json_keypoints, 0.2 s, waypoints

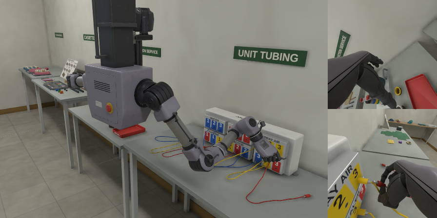R 516 -549 106, 45 -7 -89, -33 -94 -9, 0, tips 14 35 107, 22 57 109, 5 45 63, -12 43 56, -28 40 51. L 469 483 299, 9 34 -94, -98 -12 -14, 96, tips 15 12 123, 26 -105 124, 5 -106 125, -16 -106 122, -40 -102 103. Base. Camera -666 -934 730, 69 66 -31, 70 -72 1
{"right": {"points": [462.1, -539.9, 213.0, 519.7, -539.1, 107.3, 512.9, -558.3, 105.4], "thumb": [14.3, 35.4, 107.3], "index": [21.8, 57.1, 109.1], "middle": [5.0, 44.7, 63.0], "ring": [-11.8, 43.2, 55.6], "little": [-27.7, 40.1, 51.1]}, "left": {"points": [458.4, 442.6, 411.2, 412.3, 475.9, 290.6, 526.3, 490.2, 306.8], "thumb": [15.0, 12.0, 123.1], "index": [25.9, -105.4, 124.4], "middle": [5.0, -106.2, 125.3], "ring": [-16.1, -106.3, 121.7], "little": [-39.7, -102.0, 103.2]}, "base": [0.0, 0.0, 0.000]}

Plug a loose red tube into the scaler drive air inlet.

{"right": {"points": [463.7, -539.7, 161.7, 521.9, -538.6, 56.3, 515.2, -557.5, 54.4], "thumb": [16.3, 42.4, 105.3], "index": [20.8, 50.1, 106.1], "middle": [5.0, 44.5, 63.2], "ring": [-11.6, 43.3, 55.6], "little": [-27.5, 40.2, 51.0]}, "left": {"points": [458.5, 442.4, 411.2, 412.4, 475.7, 290.6, 526.4, 490.0, 306.8]}, "base": [0.0, -0.1, 0.000]}
